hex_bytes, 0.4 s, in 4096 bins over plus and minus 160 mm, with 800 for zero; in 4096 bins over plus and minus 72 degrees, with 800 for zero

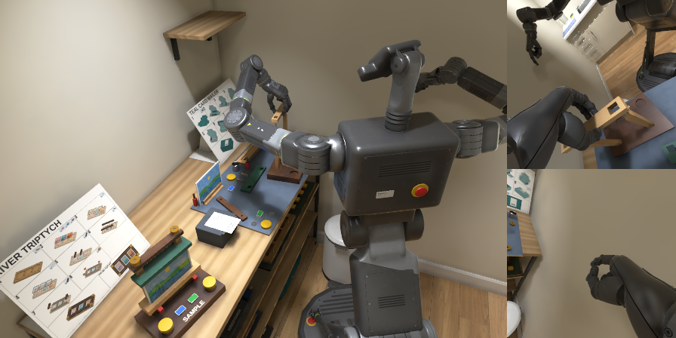R 606 683 1362, -8 97 25, -29 -26 92, 0, tips 32 78 95, 28 110 121, 6 40 64, -10 38 59, -22 37 55. L 59 717 1369, 4 99 14, -95 0 32, 21, tips 15 -29 124, 24 -65 126, 6 -65 125, -10 -43 56, -22 -42 51. Base. Camera 1860, -4 59 80, 100 7 0

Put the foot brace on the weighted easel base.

800800800800800800FFF80080080080080080080080080080080080080080080082E80494A8007F6800F07800800800800800800800800800800800800800800800800800800
